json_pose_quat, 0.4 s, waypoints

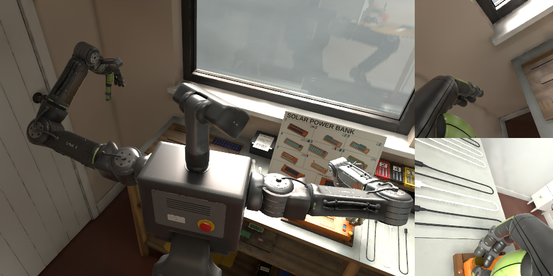R 287 -541 49, -1 -3 -100, -70 -71 3, 6, tips 15 39 124, 23 64 125, 6 57 125, -10 43 56, -22 42 51. L 400 446 395, 0 0 -100, -100 0 0, 96, tips 15 12 123, 21 -106 124, 4 -106 125, -13 -107 122, -28 -104 102. Base. Camera -556 -154 1006, 77 17 -62, 24 -97 3
{"right": {"position": [0.287, -0.541, 0.049], "rotation": [0.016, 0.924, -0.381, 0.000], "gripper": 0.006, "thumb": [0.015, 0.039, 0.124], "index": [0.023, 0.064, 0.125], "middle": [0.006, 0.057, 0.125], "ring": [-0.010, 0.043, 0.056], "little": [-0.022, 0.042, 0.051]}, "left": {"position": [0.400, 0.446, 0.395], "rotation": [0.001, 0.707, -0.707, 0.000], "gripper": 0.096, "thumb": [0.015, 0.012, 0.123], "index": [0.021, -0.106, 0.124], "middle": [0.004, -0.106, 0.125], "ring": [-0.013, -0.107, 0.122], "little": [-0.028, -0.104, 0.102]}, "base": [0.000, 0.000, 0.000]}

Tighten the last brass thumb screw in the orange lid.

{"right": {"position": [0.283, -0.544, 0.048], "rotation": [0.016, 0.931, -0.365, 0.001], "gripper": 0.015, "thumb": [0.015, 0.034, 0.124], "index": [0.023, 0.069, 0.125], "middle": [0.006, 0.062, 0.125], "little": [-0.021, 0.041, 0.051]}, "left": {"position": [0.401, 0.446, 0.395]}}
